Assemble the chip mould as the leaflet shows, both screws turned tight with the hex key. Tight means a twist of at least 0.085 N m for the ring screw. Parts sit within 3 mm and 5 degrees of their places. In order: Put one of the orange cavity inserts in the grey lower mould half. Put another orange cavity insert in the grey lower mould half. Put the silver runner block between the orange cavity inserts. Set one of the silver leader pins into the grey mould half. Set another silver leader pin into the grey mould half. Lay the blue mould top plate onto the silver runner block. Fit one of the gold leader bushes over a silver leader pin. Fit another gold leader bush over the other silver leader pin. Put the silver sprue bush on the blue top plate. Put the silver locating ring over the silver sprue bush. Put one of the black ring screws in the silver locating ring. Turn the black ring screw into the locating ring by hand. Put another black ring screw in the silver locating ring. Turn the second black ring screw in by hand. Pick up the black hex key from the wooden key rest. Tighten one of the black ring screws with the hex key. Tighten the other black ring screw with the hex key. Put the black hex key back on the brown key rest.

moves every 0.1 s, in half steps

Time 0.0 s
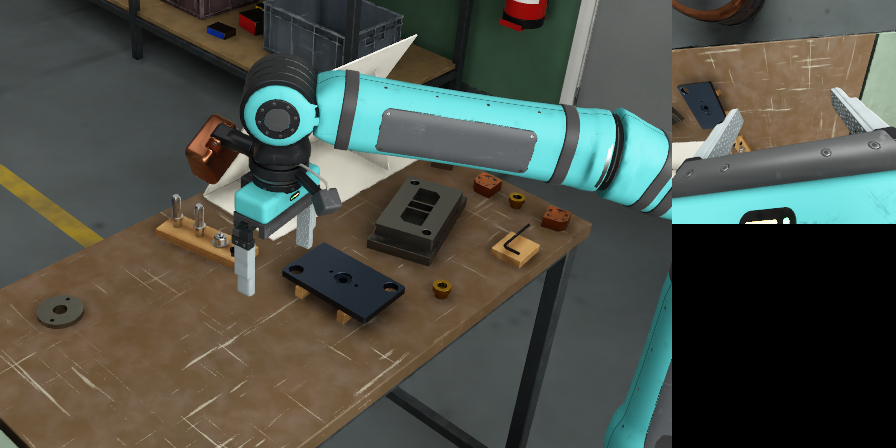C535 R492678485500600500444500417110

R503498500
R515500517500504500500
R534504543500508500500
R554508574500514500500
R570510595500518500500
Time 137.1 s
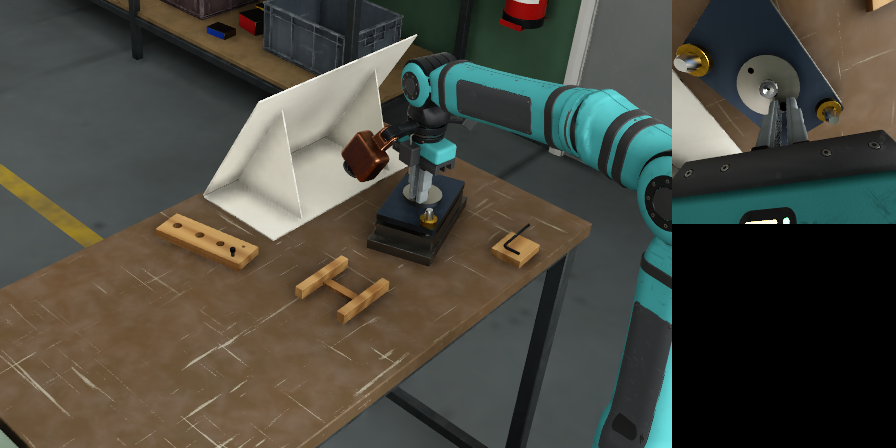C535 R551729606500600500554499416008

R500498497501636501500
R500498497501634501500
R500498497500634500500
R500498497500634500500
R500498497501636499500
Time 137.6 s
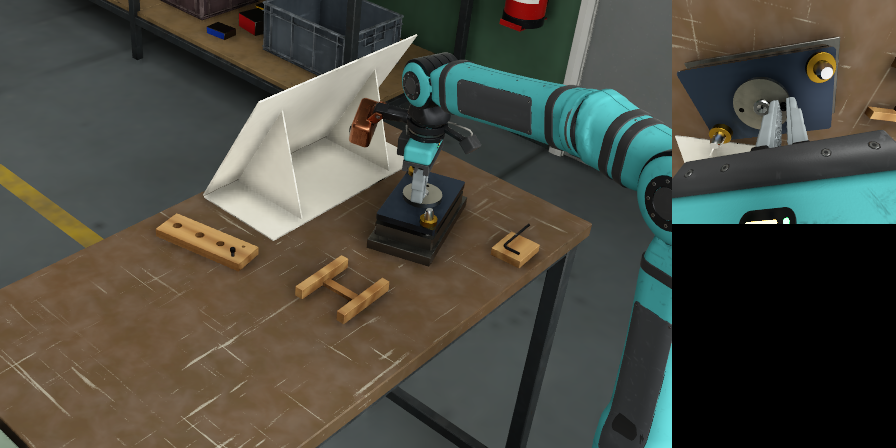C535 R551729606500600499458499409008

R500498497501636499500
R501498496501636499500
R501498496500634500500
R501498496500636500500
R501498496500634500500
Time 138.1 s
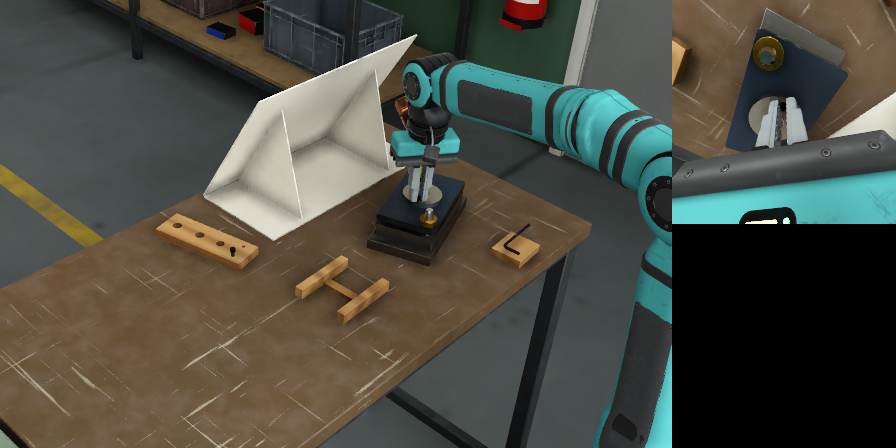C535 R551729606499600500401499488008

R501498496500634500500
R500498497500634500500
R500498497499636499500
R500498497499636499500
R500496497499636499500
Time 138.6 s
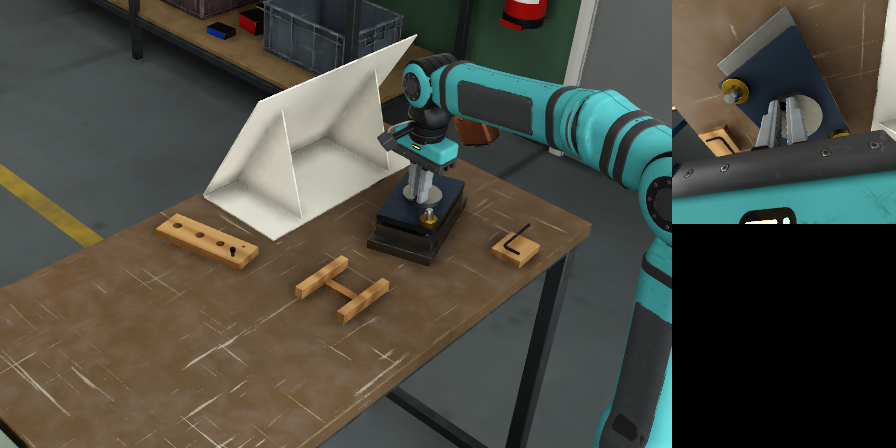C535 R551729606500600500437500577008

R500496497500634500500
R500496497500634500500
R500496497499634501500
R501498496499628501500
R501498496499592501500
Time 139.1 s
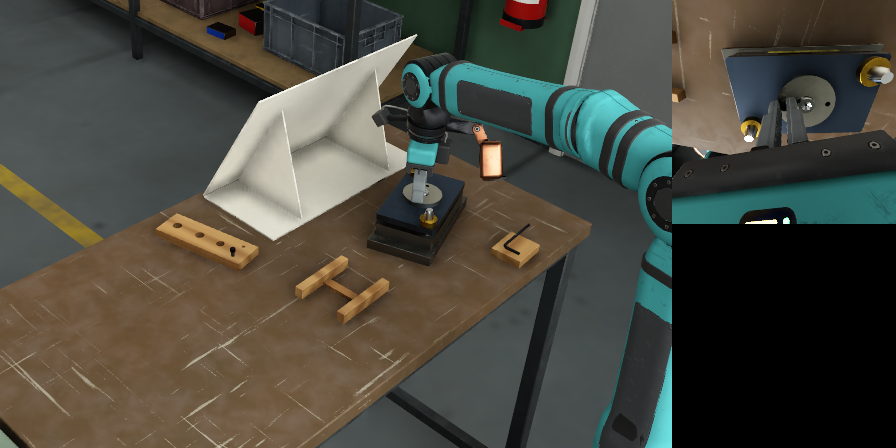C535 R551729606500600501530499595008

hold
hold
hold
hold
R501496496500500500510
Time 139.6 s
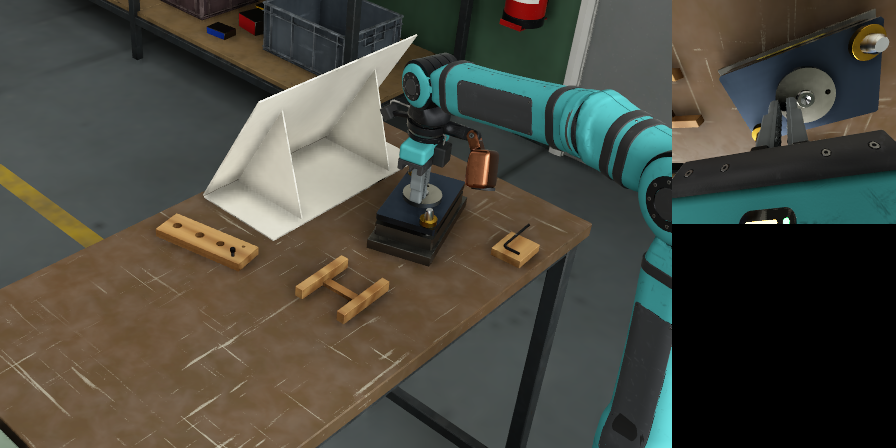C535 R551729606500600500550500587008

R501494496500492500508
R500492497500454500500
R500496500499410499500
R500496500499378499500
R501498499500368500500
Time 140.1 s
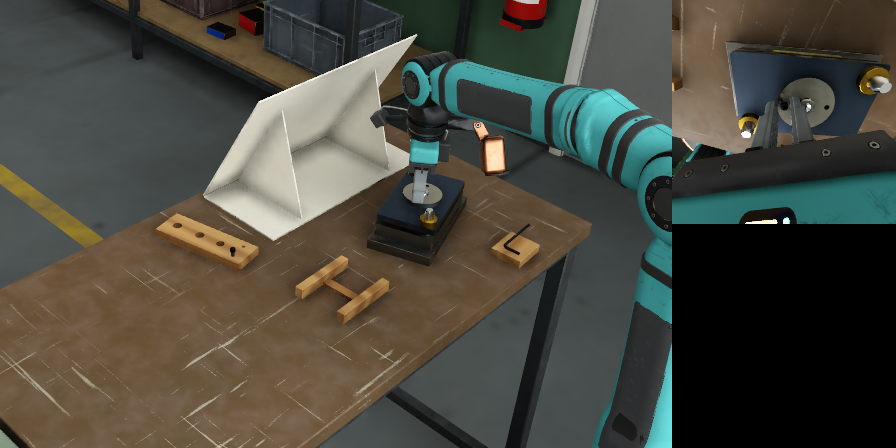C535 R551729606500600500501500600016

R501498496500366500500
R501498496501366501500
R500498497500364500500
R501496499500364500500
R501496499500364500500
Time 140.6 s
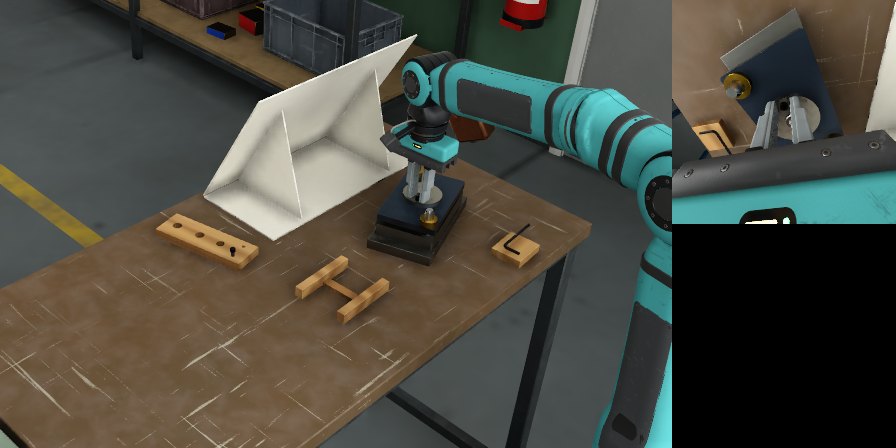C535 R551729606500600499416501554016

R500496497501366501500
R500498497501366501500
R500498497501366501500
R501498499501364501500
R501498499500364500500
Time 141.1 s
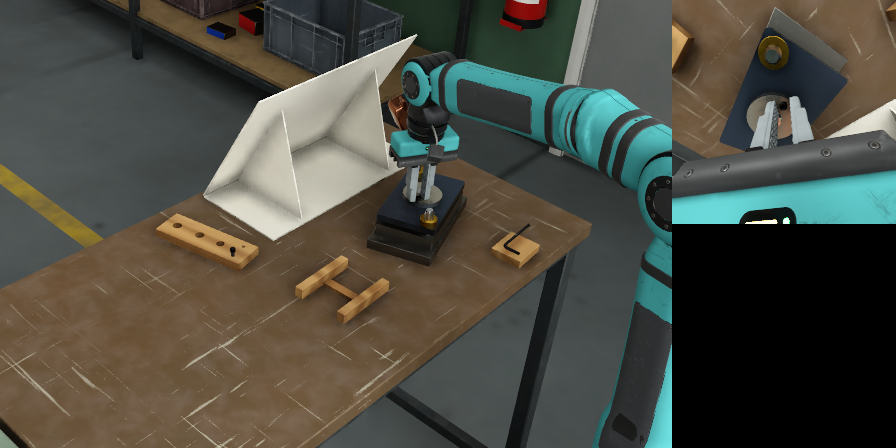C535 R551729606500600500409500458016

R501498499500364500500
R500498497500366500500
R500496497499366501500
R501496496499366501500
R501496499499364501500
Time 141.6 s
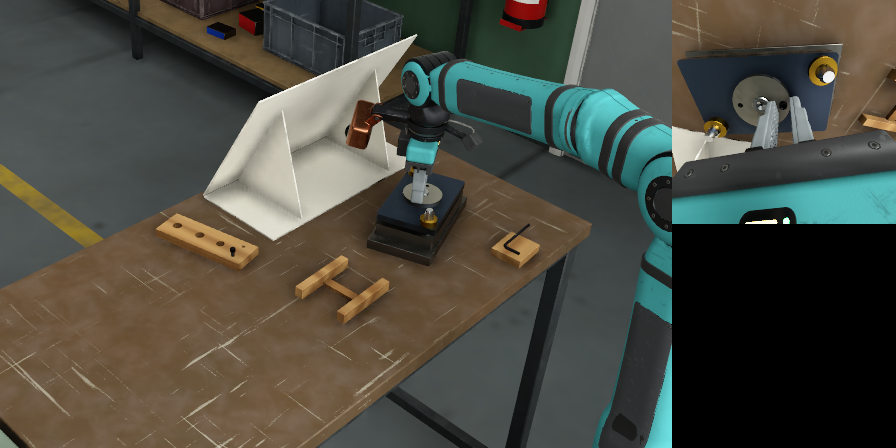C535 R551729606500600500487500401016

R501498499500364500500
R501498499500366500500
R500498497500366500500
R500498497500366500500
R500498497500364500500
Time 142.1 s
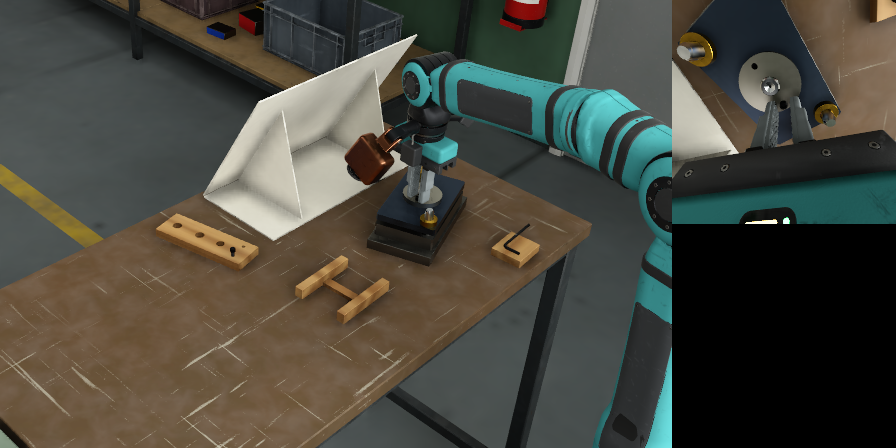C535 R551729606500600500577500436016

R501498499500364500500
R501498499499372499500
R501500499499410499500
hold
R500500497500486500500
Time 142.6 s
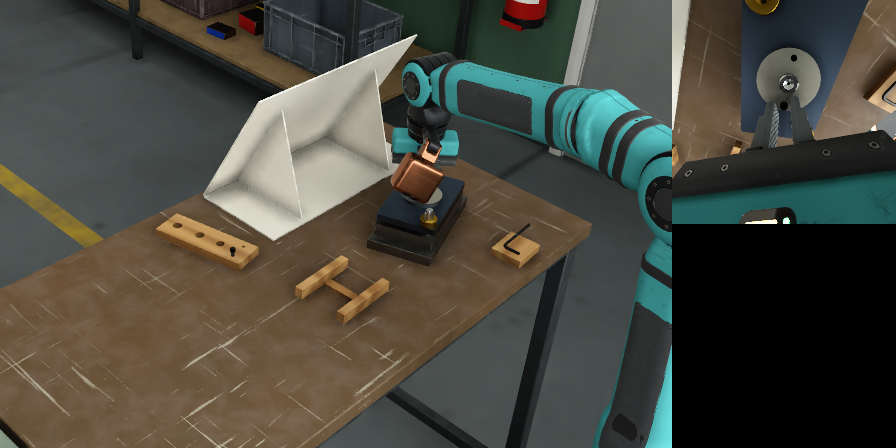C535 R551729606500600500600500500016

hold
hold
R500498497500500500484
hold
hold
hold
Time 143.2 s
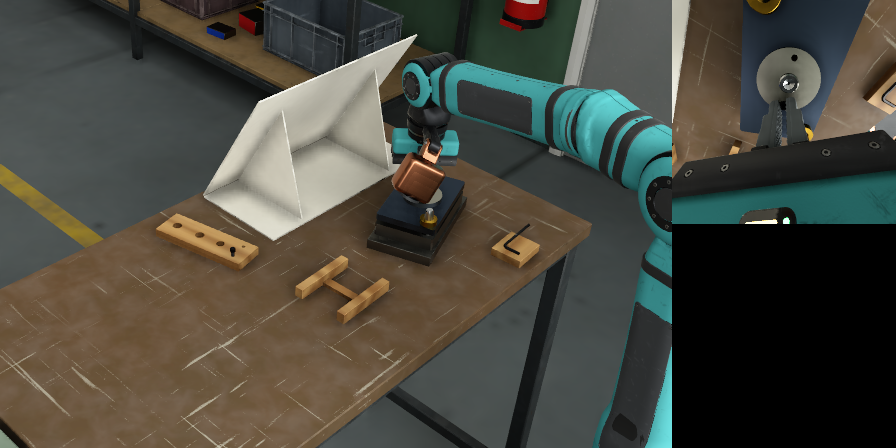C535 R551729606500600500600500501008

R501498499500508500500
R501498499500546500500
R501498499500588500500
R500498497500620500500
R500498497501632501500
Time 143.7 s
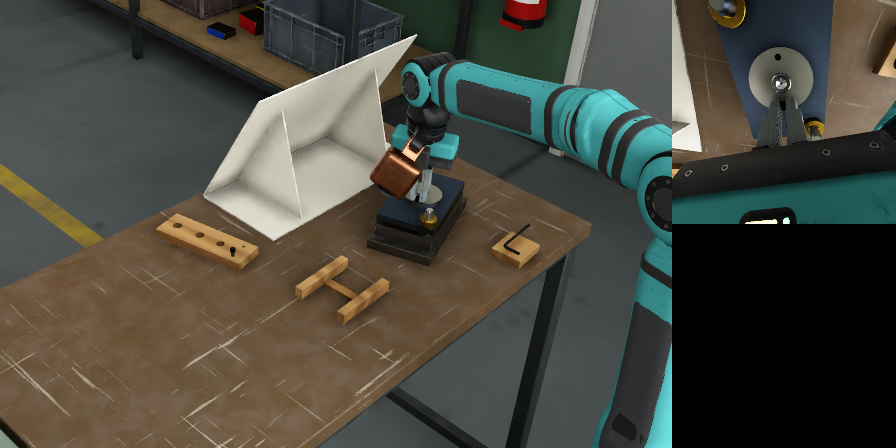C535 R551729606501600500592499461008

R500498497501634501500
R501498499501636501500
R501498499500636500500
R501498499500636500500
R503498497501634499500
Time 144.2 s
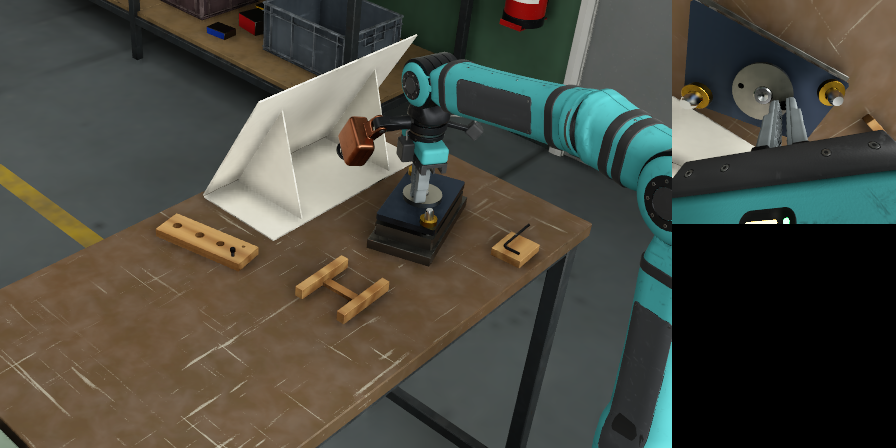C535 R551729606500600499516499401008

R501498496501634499500
R501498496501634499500
R501498496501636499500
R501498496501636499500
R501498496501636499500
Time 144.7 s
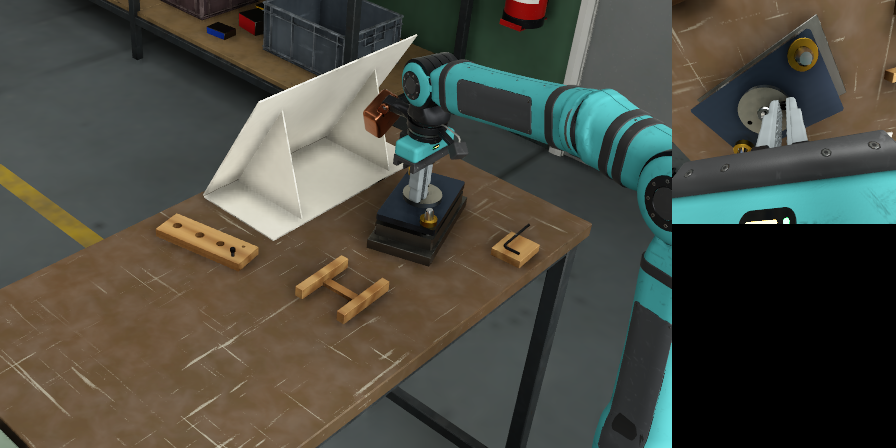C535 R551729606500600500425500434008

R501498496500634500500
R501498496500634500500
R501498496500634500500
R501498496499634499500
R500498494499636499500
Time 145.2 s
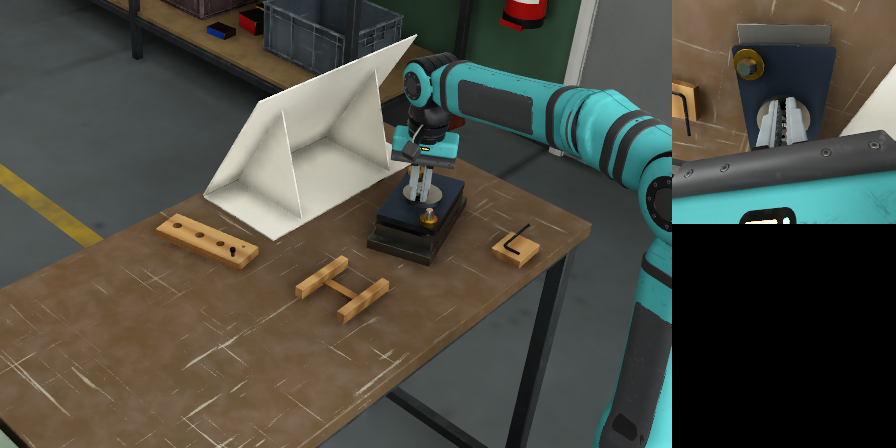C535 R551729606500600500404499527008

R500498494499636499500
R498498496500636500500
R498498496500634500500
R498498496500634500500
R498498496499634501500
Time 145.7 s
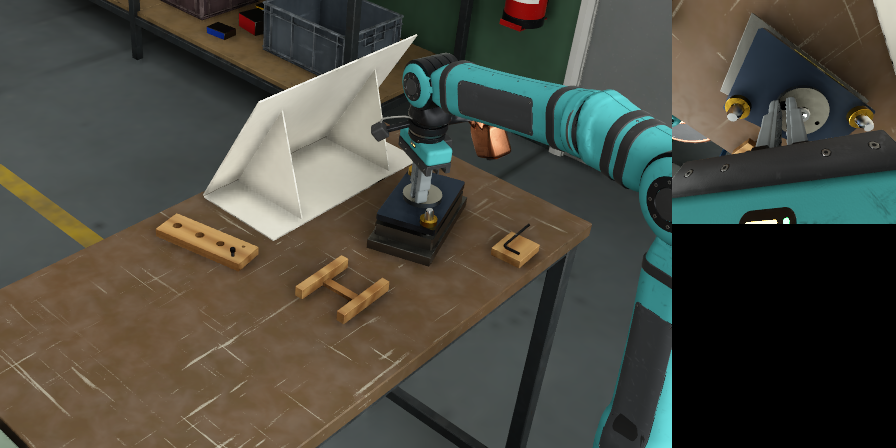C535 R551729606500600501472499596008

R498498496499634501500
R500498497499628501500
R500498497499590501500
R500498497499548501500
hold
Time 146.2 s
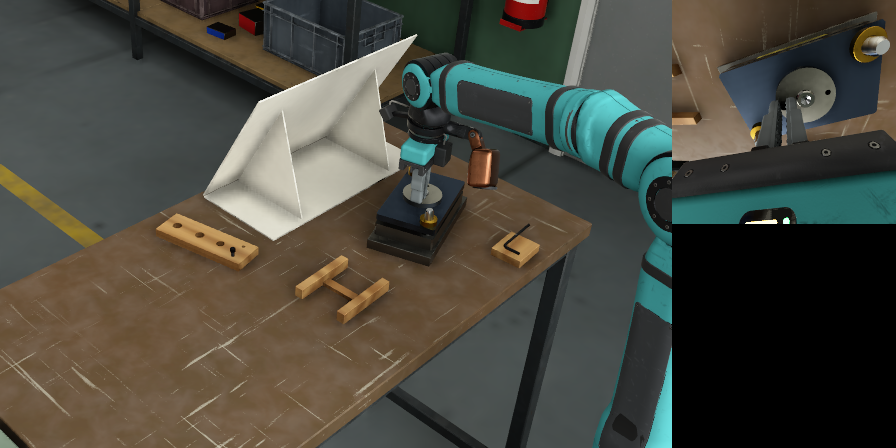C535 R551729606500600500548500587008

hold
hold
R500496497500500500510
R500494497500492500508
R500494497500454500500
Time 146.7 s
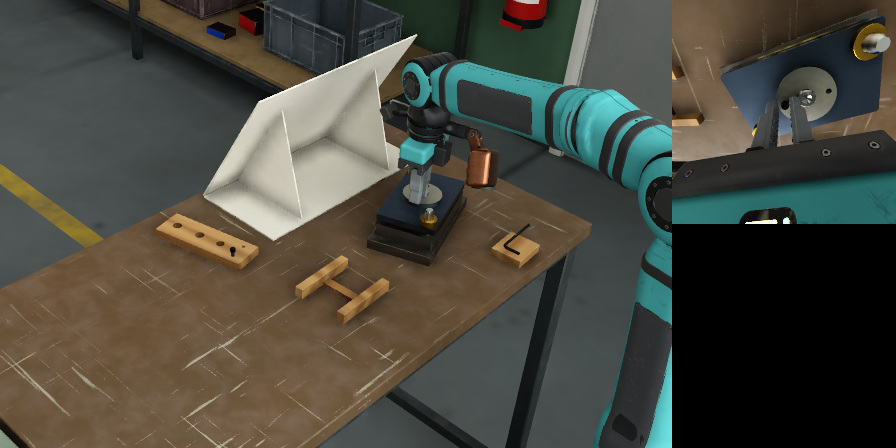C535 R551729606500600500548500588016

R501496499500412500500
R500496497500380500500
R500496497500368500500
R500496497500364500500
R500498497501364501500
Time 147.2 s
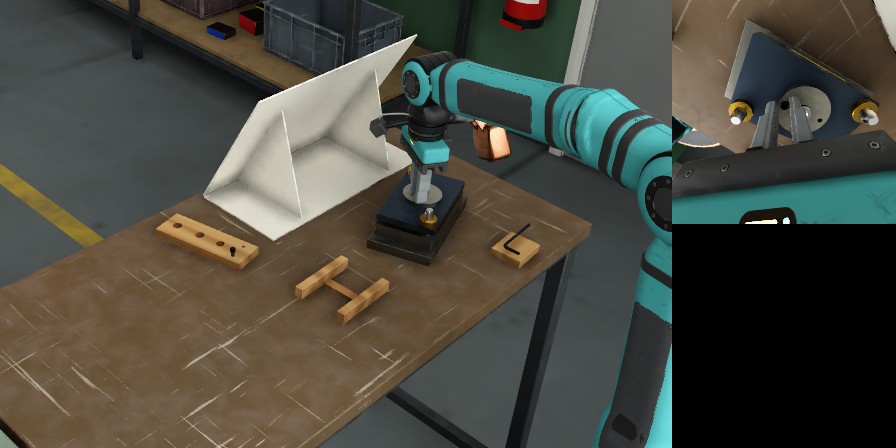C535 R551729606500600499462501592016

R501498499501364501500
R501498499501366501500
R501496499501366499500
R500498497500366500500
R500498497500364500500
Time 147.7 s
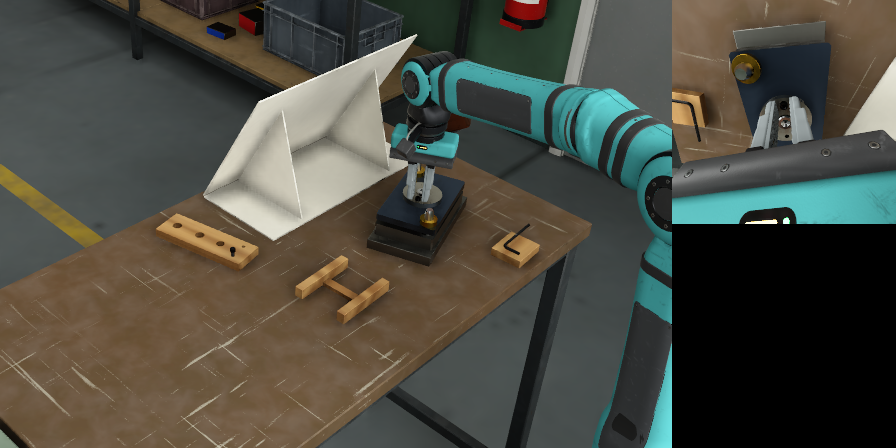C535 R551729606500600499402501518016

R500498497501364501500
R501496499501364501500
R501496496501366501500
R501498499500366500500
R500498497500366500500
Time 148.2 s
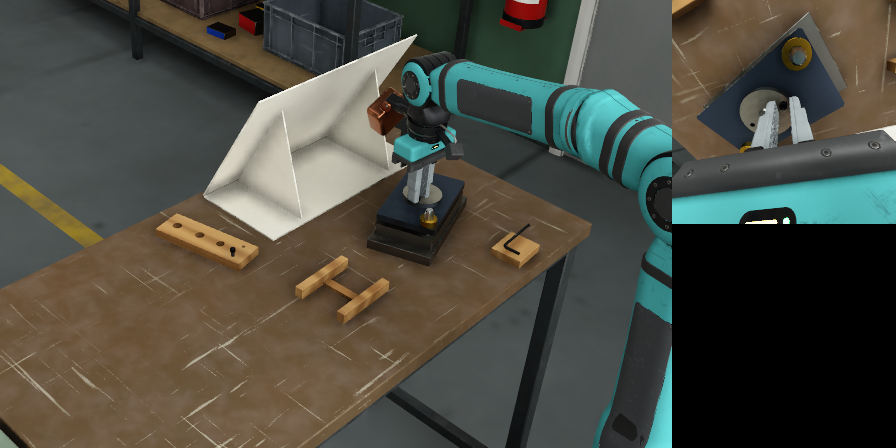C535 R551729606500600500433500426016

R501498499499364501500
R501496499499364501500
R501496499499364501500
R500498497500366500500
R500498497500366500500
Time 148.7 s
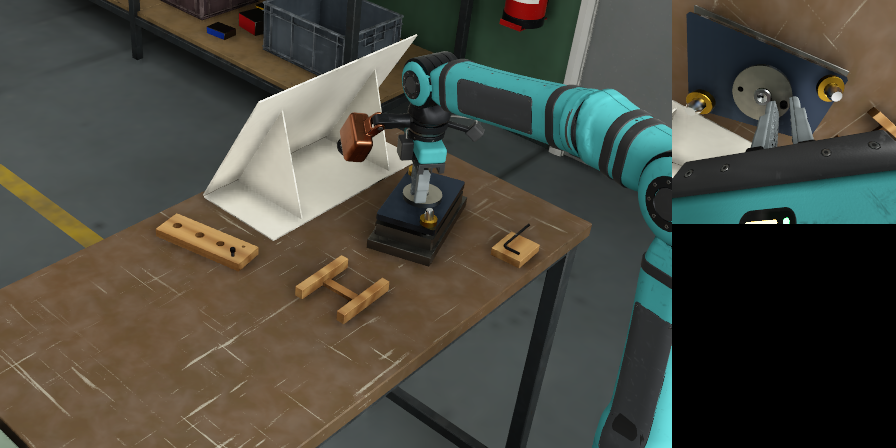C535 R551729606500600500527500404016

R500498497500366500500
R501498499500366500500
R501498499500364500500
R501498499500364500500
R500498497499372499500
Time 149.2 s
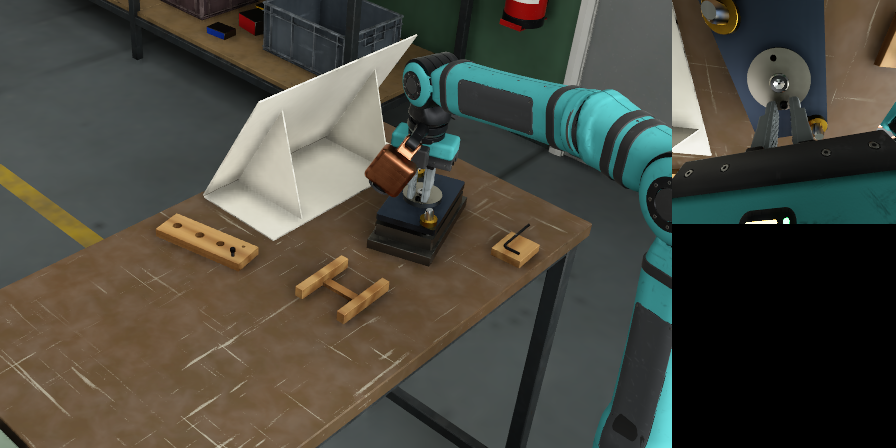C535 R551729606500600500596500471016

R500500497499410499500
hold
R501500499500486500500
hold
hold
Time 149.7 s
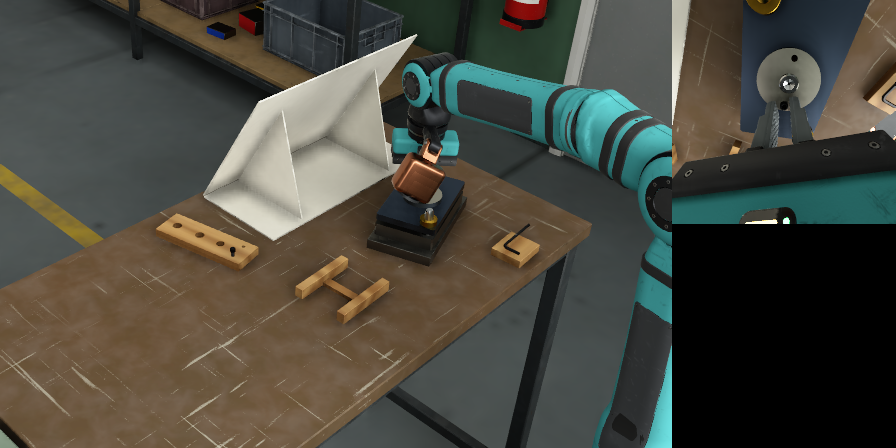C535 R551729606500600500600500501016

R500498497500500500484
hold
hold
hold
R500498497500508500500
R500498497500548500500
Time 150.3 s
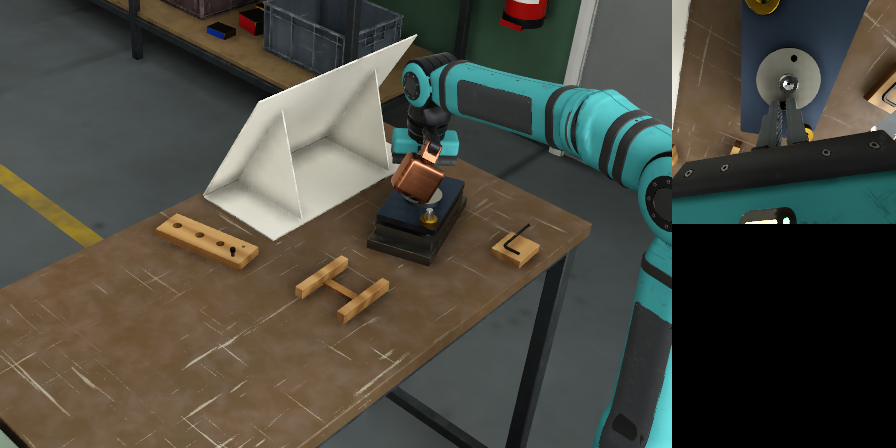C535 R551729606500600500600500498008

R500498497500592500500
R500498497500626500500
R500498497500636500500
R500498497501638501500
R500498497501640501500
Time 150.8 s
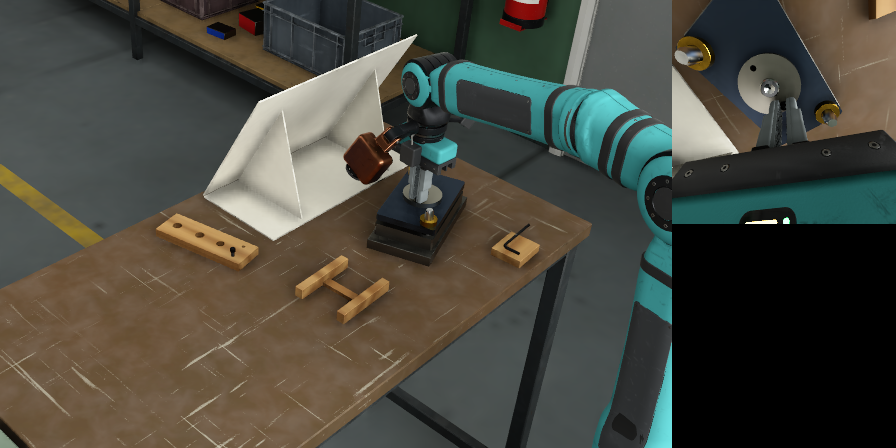C535 R551729606500600500560499420008

R500498497501640501500
R500498497500640500500
R500498497500640500500
R500498497500640500500
R500498497501640499500
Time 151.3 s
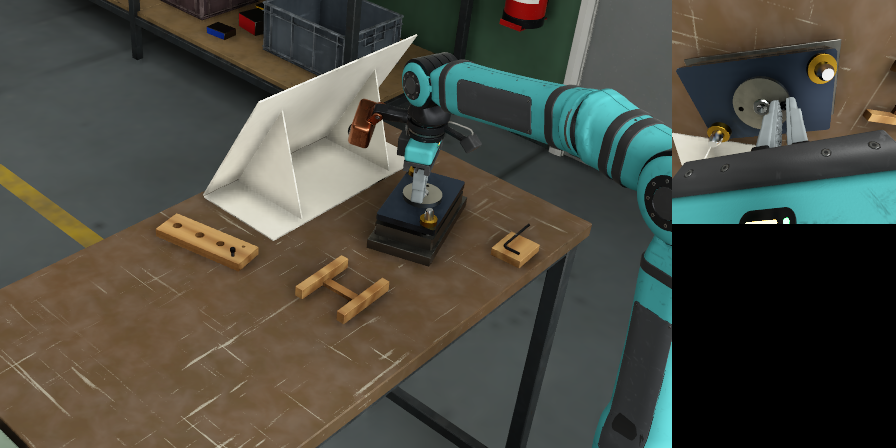C535 R551729606500600499460499408008

R500498497501640499500
R500498497501640499500
R501498496501640499500
R501498496501640499500
R501498496500640500500
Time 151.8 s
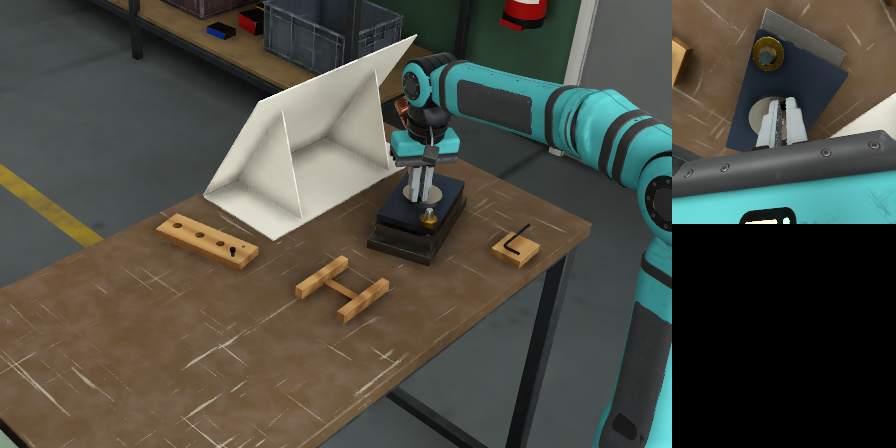C535 R551729606500600500401500488008

R501498496500638500500
R500498497500638500500
R500498497500640500500
R500498497500632500500
R500498497500594500500
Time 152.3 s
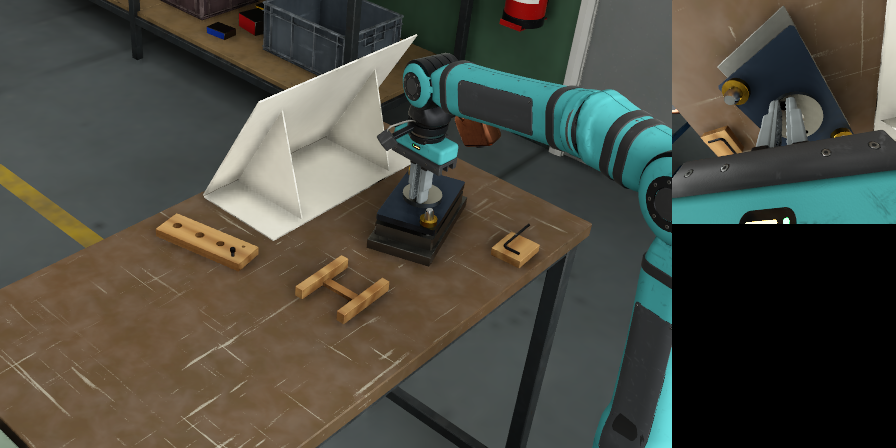C535 R551729606500600500438499578008

hold
R500496497500516500500
hold
hold
hold
R500496497500500500512
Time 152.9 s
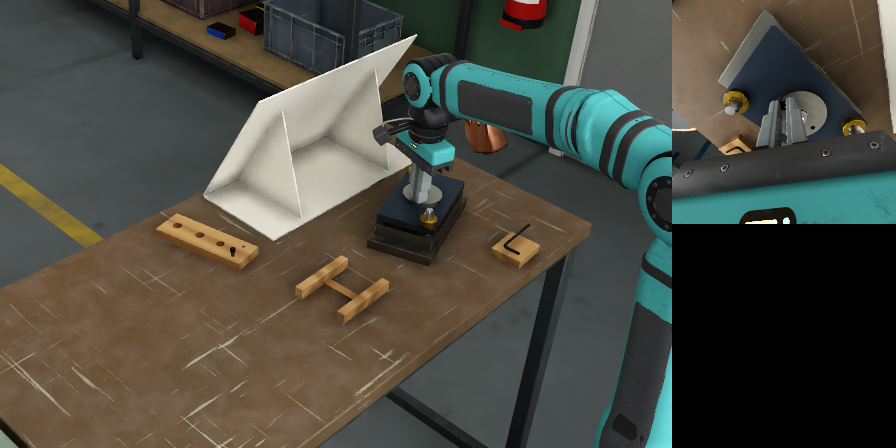C535 R551729606500600500448500586008

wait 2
R500498497
hold
R500488497
R500478494500496500500
R495470482500486500500
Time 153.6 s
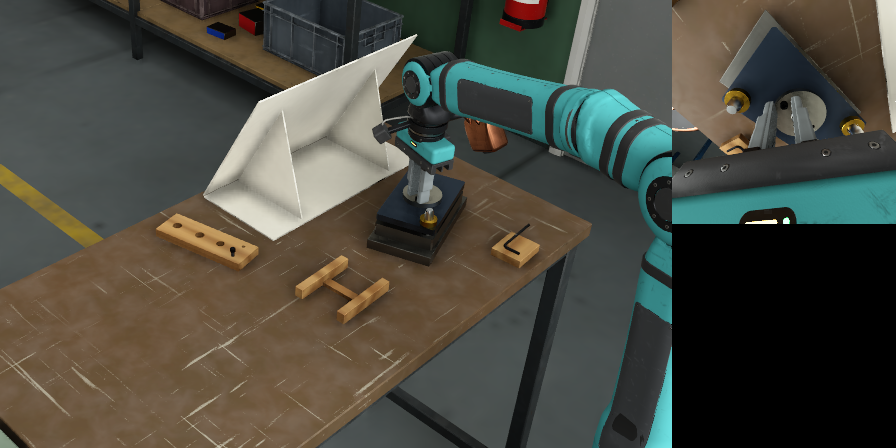C535 R551728606500600500448500585020

R489470465500474500503
R483474445500464500500
R479480433500458500500
R477488426500454500500
R474494423500452500500
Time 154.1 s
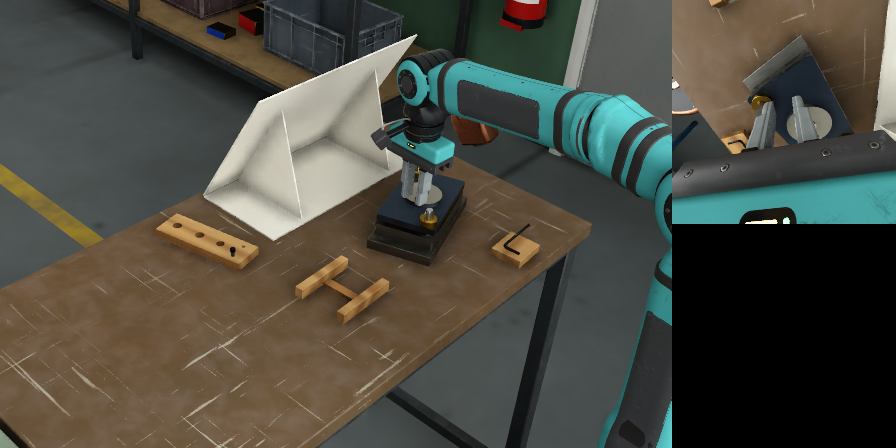C535 R547724595500600500428500570023

R474496423500452500500
R474498423500452500500
R476498421499452501500
R476498421499452501500
R474498423499452501500
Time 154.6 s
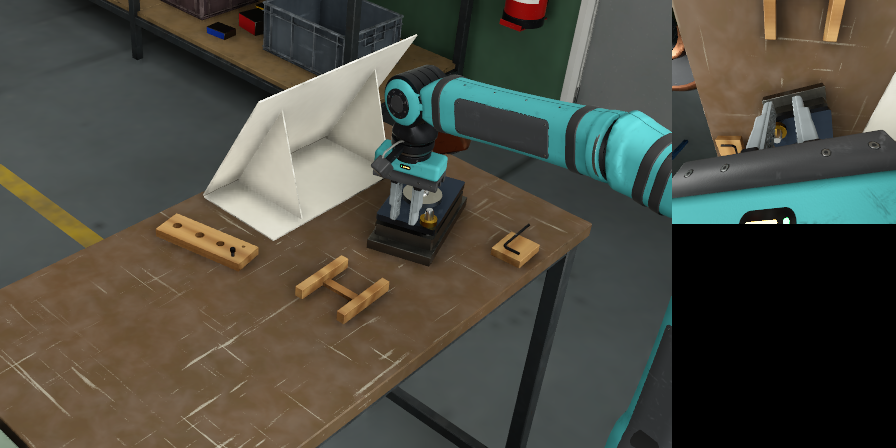C535 R542723579500600500408500540023

R471498423500454500500
R469500426500454500500
R466502426500454500500
R462502430499452501500
R455502435499452501500
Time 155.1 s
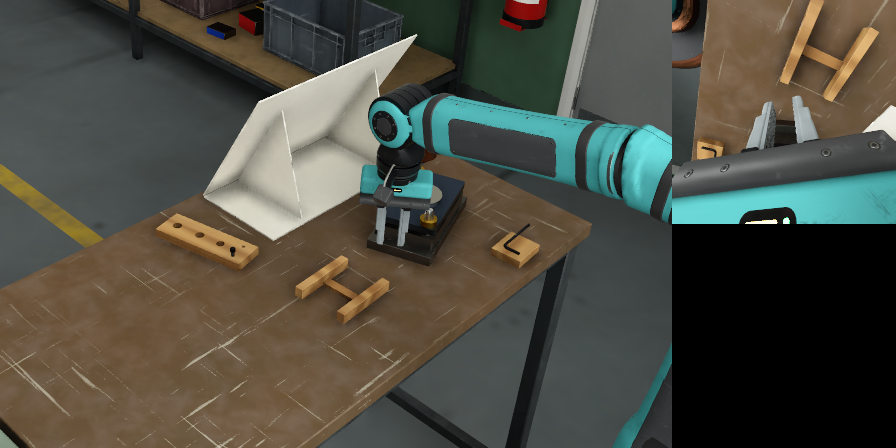C535 R535724563501600501400501506023

R448504442499452501500
R442504448499452501500
R434506459499452501500
R429506470499452501500
R425508486499454501500
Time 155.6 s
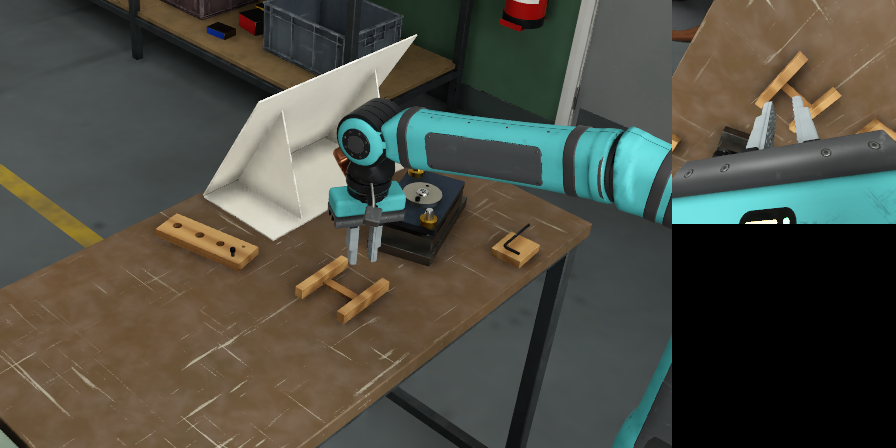C535 R522725553500600500405500470023

R424508499499454501500
R424508510500454500500
R424508522500452500500
R428508528500452500500
R430508536499452501500
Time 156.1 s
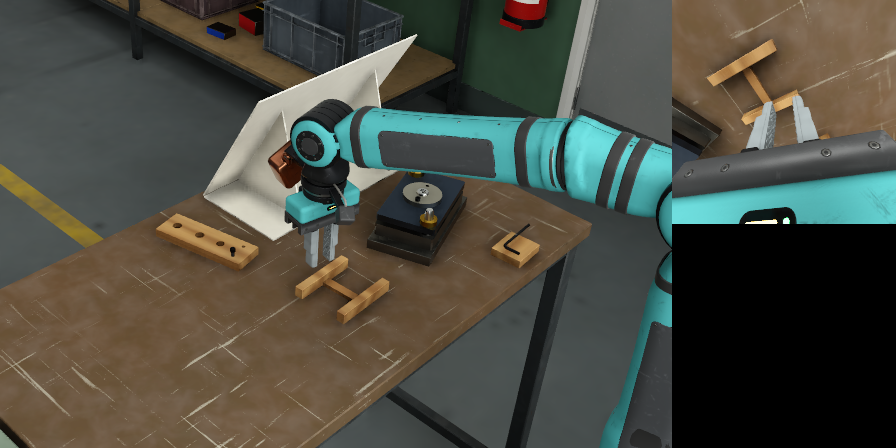C535 R505727555501600500421501438023

R434506540500454503500
R434506542500454503500
R434506542500454503500
R434508542500452500500
R436508544500452500500
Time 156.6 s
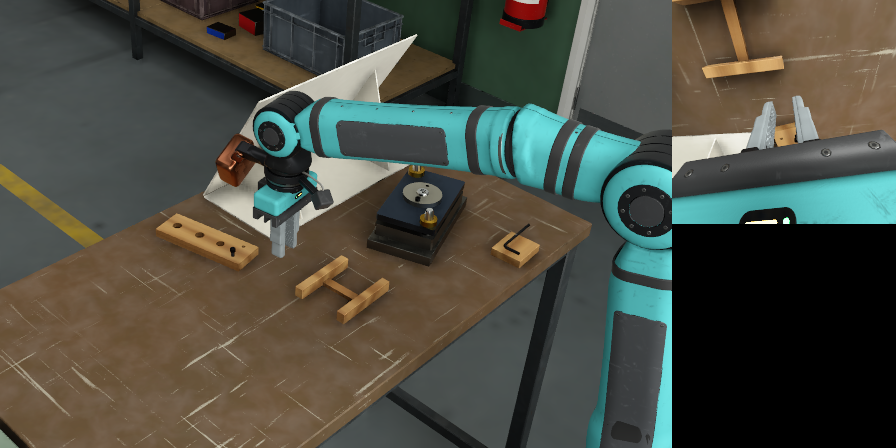C535 R491729564500600500447500415023

R436508544500452500500
R437510542500454500500
R436512541500454500500
R437516540501454501500
R441520538500454503500
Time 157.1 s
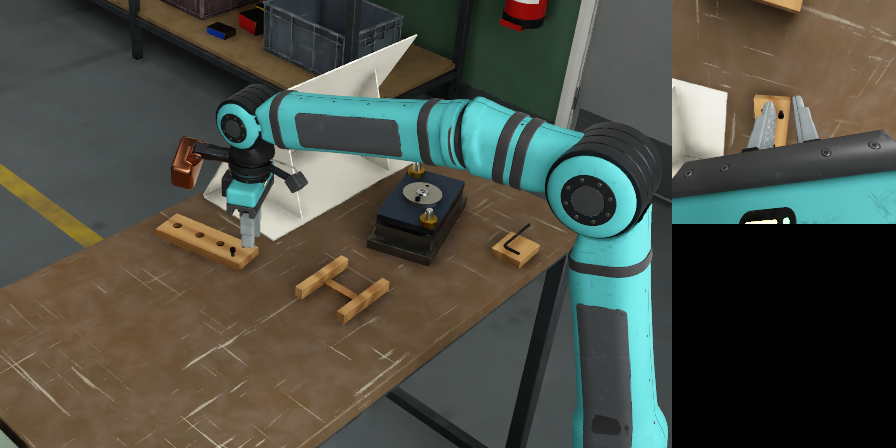C535 R477732573501600500480500402023

R454524531500462503500
R471526522499472501500
R485520510500484500500
R497514503
hold
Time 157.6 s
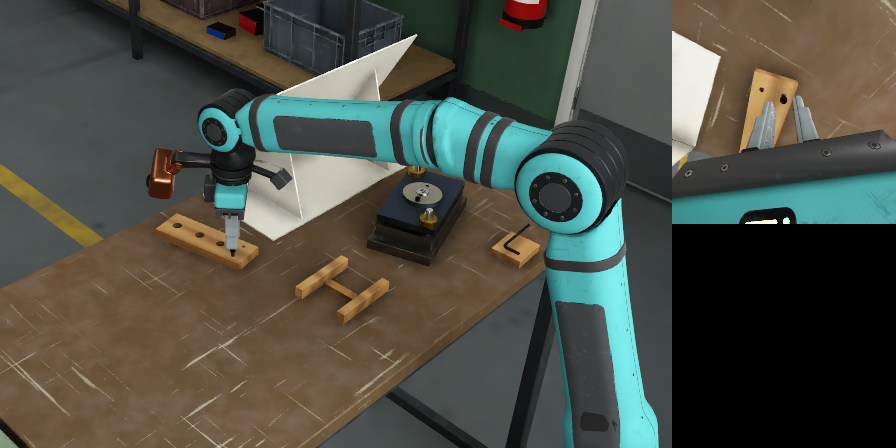C535 R470737577500600500500500400023

hold
hold
R500498500
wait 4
R503498500
hold
hold
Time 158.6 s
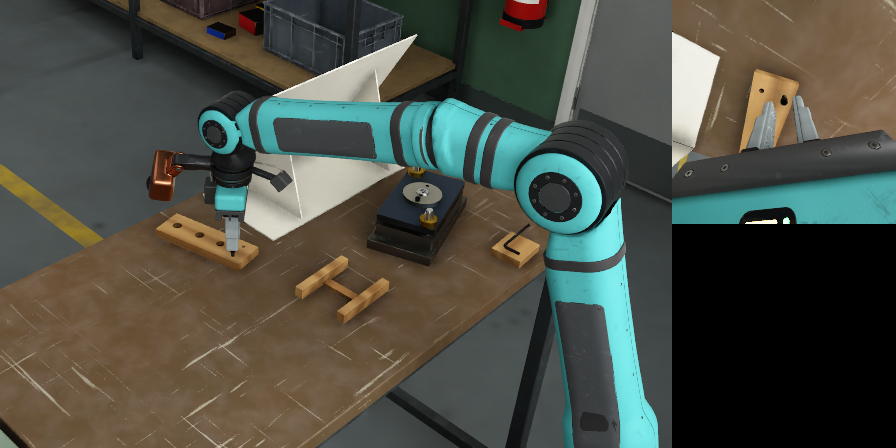C535 R470738578500600500500500400023

R503508500
R501518499
R501522499
R500518500
hold
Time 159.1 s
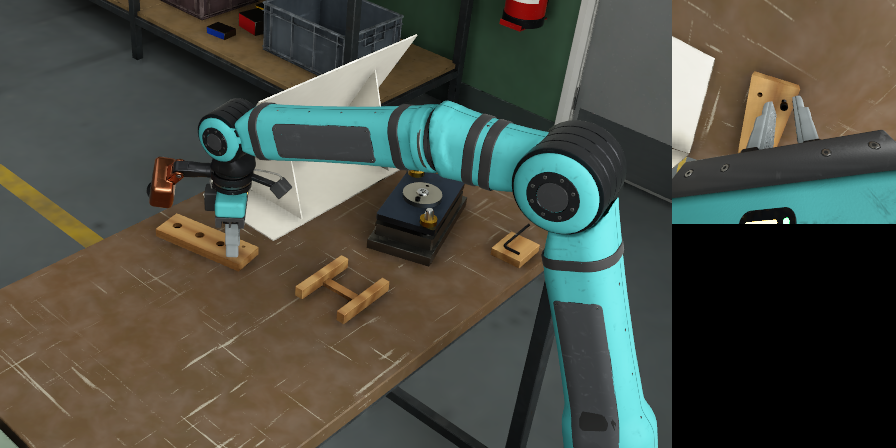C535 R470741578500600500500500400023

hold
hold
R501498499500500500477
hold
hold
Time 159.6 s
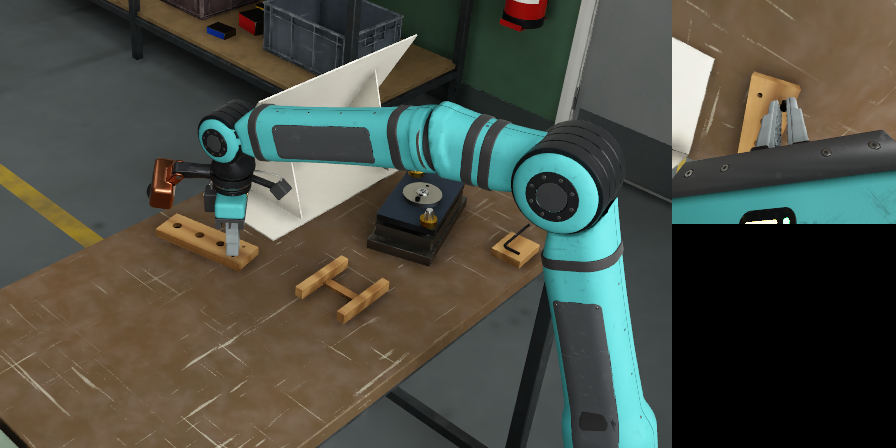C535 R470742578500600500500500400008

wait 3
R501490499
R501482499
R503470500
R507464501
R529454511500488500500
